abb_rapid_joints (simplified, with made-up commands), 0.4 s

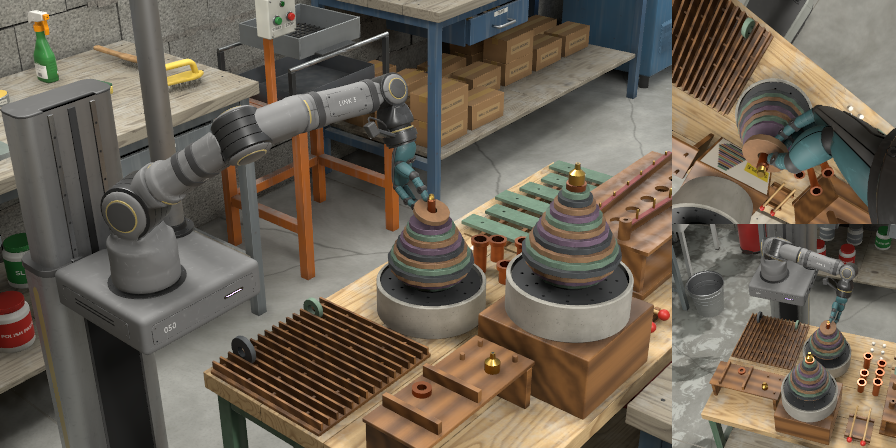R joints -22 52 68 70 -73 88 -84, 428 380 225, 87 -18 -45, -44 11 -89, 14, tips 13 25 105, 18 51 106, 4 52 106. Torso joints 579. Base. Camera 1501 -949 1089, -62 63 -47, 73 68 -4
MoveAbsJ [-21.7,52.1,68.0,69.6,-73.3,87.9,-83.8], v10, fine, tool0;
g_MoveTo 14.0;
Set_thumb [12.7,25.3,104.8];
Set_index [18.4,51.4,106.1];
Set_middle [3.6,52.3,105.6];
Set_torso [579.4];
Set_base [0.0,0.0,0.0];

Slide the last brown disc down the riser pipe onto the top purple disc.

MoveAbsJ [-23.5,51.0,69.6,70.3,-72.9,90.8,-80.4], v60, fine, tool0;
g_MoveTo 31.2;
Set_thumb [12.7,17.6,104.5];
Set_index [17.2,60.9,105.5];
Set_middle [3.6,62.2,104.9];
Set_torso [578.6];
Set_base [0.1,-0.1,0.0];
